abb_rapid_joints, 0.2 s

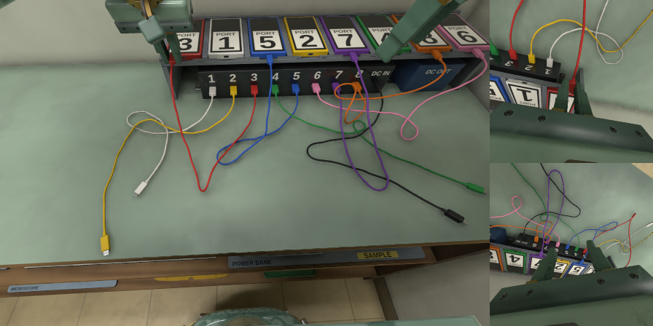R joints 133 56 -85 118 147 -114 69, 462 -211 1072, 22 15 -96, -56 83 0, 55. L joints 109 27 -80 90 118 -116 101, 608 115 971, 28 0 -96, 0 100 0, 11. Torso joints 204. Base. Head -3 57. Camera 197 -4 1223, 54 -3 -84, -5 -100 0
T_ROB_R: MoveAbsJ [132.7,55.5,-85.1,117.8,147.4,-114.3,69.1], vmax, fine, tool0;
T_ROB_R: g_MoveTo 55.3;
T_ROB_L: MoveAbsJ [108.8,26.7,-79.7,90.4,118.0,-116.5,101.3], vmax, fine, tool0;
T_ROB_L: g_MoveTo 11.3;
Set_torso [204.2];
Set_base [0.0,0.0,0.0];
Set_head [-2.8,57.3];

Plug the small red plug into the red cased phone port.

T_ROB_L: MoveAbsJ [106.6,25.1,-80.0,89.2,114.9,-114.6,100.6], vmax, fine, tool0;
T_ROB_L: g_MoveTo 0.3;
Set_base [0.1,0.0,0.0];
Set_head [-2.7,57.2];
